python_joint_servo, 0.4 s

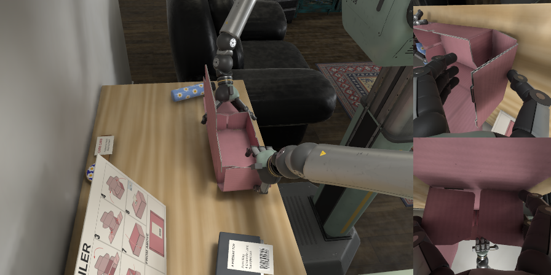R joints 58 49 -112 88 -17 23 -65, 412 -121 41, -5 75 -66, -98 -16 -10, 126, tips 0 -103 125, 23 65 146, 0 102 129, -23 73 146. L joints 70 64 -117 117 -23 -5 36, 384 169 114, 12 -56 -82, 6 83 -55, 82, tips 0 52 144, 23 -49 147, 0 -48 147, -23 -49 147. Torso joints 873. Base. Camera 618 734 852, -10 -69 -72, -99 11 3
right.servo_j([1.020, 0.847, -1.961, 1.543, -0.298, 0.400, -1.130])
right.gripper.move(0.126)
right.move_thumb(0.000, -0.103, 0.125)
right.move_index(0.023, 0.065, 0.146)
right.move_middle(0.000, 0.102, 0.129)
right.move_ring(-0.023, 0.073, 0.146)
left.servo_j([1.230, 1.125, -2.040, 2.043, -0.401, -0.095, 0.624])
left.gripper.move(0.082)
left.move_thumb(0.000, 0.052, 0.144)
left.move_index(0.023, -0.049, 0.147)
left.move_middle(0.000, -0.048, 0.147)
left.move_ring(-0.023, -0.049, 0.147)
torso.move(0.873)
base.move(0.000, 0.000, 0.000)

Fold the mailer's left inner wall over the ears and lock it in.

right.servo_j([1.006, 0.844, -1.962, 1.539, -0.270, 0.379, -1.157])
right.move_thumb(0.000, -0.101, 0.127)
right.move_index(0.023, 0.059, 0.148)
right.move_ring(-0.023, 0.060, 0.150)
left.servo_j([1.308, 0.971, -2.000, 2.082, -0.500, -0.148, 0.847])
left.gripper.move(0.077)
left.move_thumb(0.000, 0.047, 0.145)
left.move_index(0.023, -0.048, 0.147)
left.move_middle(0.000, -0.047, 0.146)
torso.move(0.871)
